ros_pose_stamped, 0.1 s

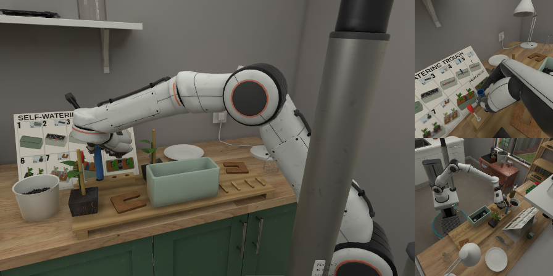R 552 629 196, 47 56 -68, 77 -64 0, 6, tips 21 46 176, 22 85 178, 10 62 92, -14 58 82, -30 58 74. Base. Camera -339 318 579, 93 -6 -35, -5 -100 5
pose: {position: {x: 0.5517, y: 0.6288, z: 0.1959}, orientation: {x: -0.830, y: -0.391, z: -0.360, w: 0.168}}
gripper: {position: 0.0065}
thumb: {thumb_x: 0.0215, thumb_y: 0.0455, thumb_z: 0.1764}
index: {index_x: 0.0222, index_y: 0.0845, index_z: 0.1780}
middle: {middle_x: 0.0096, middle_y: 0.0621, middle_z: 0.0921}
ring: {ring_x: -0.0140, ring_y: 0.0579, ring_z: 0.0822}
little: {little_x: -0.0303, little_y: 0.0578, little_z: 0.0744}
base: {forward: 0.0000, left: 0.0000, turn_left: 0.000}

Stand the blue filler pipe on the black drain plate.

pose: {position: {x: 0.5474, y: 0.6072, z: 0.2283}, orientation: {x: -0.844, y: -0.361, z: -0.365, w: 0.155}}
gripper: {position: 0.0000}
thumb: {thumb_x: 0.0230, thumb_y: 0.0634, thumb_z: 0.1709}
index: {index_x: 0.0251, index_y: 0.0681, index_z: 0.1723}
middle: {middle_x: 0.0095, middle_y: 0.0637, middle_z: 0.0897}
ring: {ring_x: -0.0145, ring_y: 0.0586, ring_z: 0.0809}
little: {little_x: -0.0303, little_y: 0.0587, little_z: 0.0723}
base: {forward: 0.0000, left: -0.0001, turn_left: 0.000}
